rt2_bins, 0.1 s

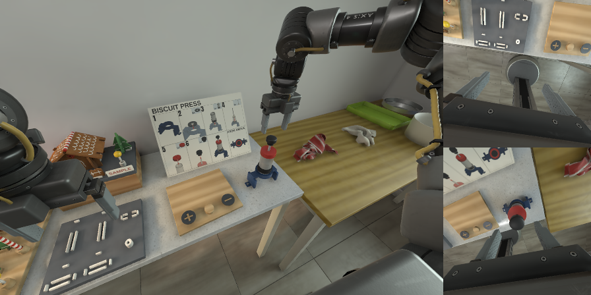R 537 -355 1122, 0 0 -100, -2 -100 0, 70. L 343 174 1154, 0 0 -100, 0 -100 0, 110. Base. Camera 131 -27 1441, 73 -24 -64, -31 -95 0

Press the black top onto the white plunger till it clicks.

0 128 128 132 128 128 128 93 128 128 128 128 128 128 0 128 128 128
